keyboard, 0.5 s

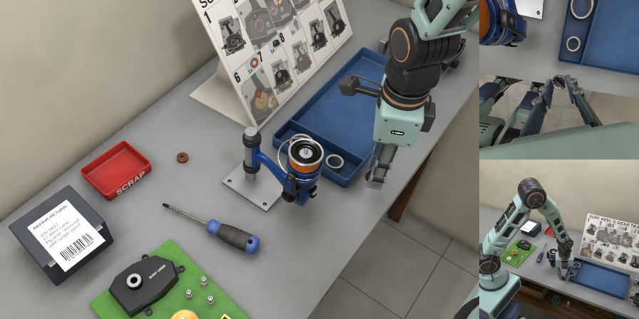R 232 660 500, 0 100 1, 24 -1 97, 30. Base. Camera 746, -1 78 62, 100 2 0

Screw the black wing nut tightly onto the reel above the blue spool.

> a2 r74 q19 x30
